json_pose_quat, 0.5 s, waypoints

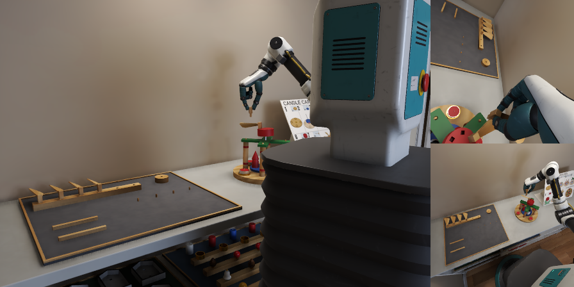R 510 -359 1083, 0 0 -100, 68 74 0, 1, tips 15 35 124, 16 58 125, 6 44 67, -10 42 59, -21 40 54. Base. Camera -234 693 1205, 64 -74 -20, -75 -66 0
{"arm": {"position": [0.510, -0.359, 1.083], "rotation": [0.000, 0.364, 0.932, 0.002], "gripper": 0.001, "thumb": [0.015, 0.035, 0.124], "index": [0.016, 0.058, 0.125], "middle": [0.006, 0.044, 0.067], "ring": [-0.010, 0.042, 0.059], "little": [-0.021, 0.040, 0.054]}, "base": [0.000, 0.000, 0.000]}

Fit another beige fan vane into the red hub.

{"arm": {"position": [0.511, -0.357, 1.083], "rotation": [-0.001, 0.363, 0.932, 0.002], "gripper": 0.000, "thumb": [0.015, 0.041, 0.122], "index": [0.016, 0.052, 0.124], "middle": [0.006, 0.044, 0.068], "ring": [-0.010, 0.041, 0.060], "little": [-0.021, 0.040, 0.055]}, "base": [-0.007, -0.014, -0.074]}
